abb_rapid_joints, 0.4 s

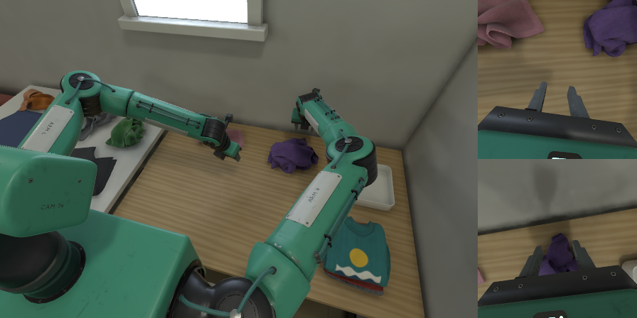R joints 90 26 -114 50 94 -50 28, 864 -298 115, 41 0 -91, 0 -100 0, 55. L joints 98 11 -115 95 73 -57 74, 620 -51 132, 35 -14 -93, -30 -95 3, 39. Torso joints 626. Base. Camera 35 -288 871, 60 22 -77, 28 -96 -5
T_ROB_R: MoveAbsJ [90.0,26.0,-113.6,50.2,93.7,-49.8,27.5], vmax, fine, tool0;
T_ROB_R: g_MoveTo 55.1;
T_ROB_L: MoveAbsJ [98.1,11.2,-114.8,94.5,73.4,-56.7,74.4], vmax, fine, tool0;
T_ROB_L: g_MoveTo 38.9;
Set_torso [626.1];
Set_base [0.0,0.0,0.0];

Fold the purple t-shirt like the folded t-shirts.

T_ROB_R: MoveAbsJ [88.2,24.8,-113.2,47.4,94.0,-48.2,26.3], vmax, fine, tool0;
T_ROB_L: MoveAbsJ [95.4,3.1,-115.9,86.7,66.4,-55.8,80.4], vmax, fine, tool0;
Set_torso [626.9];
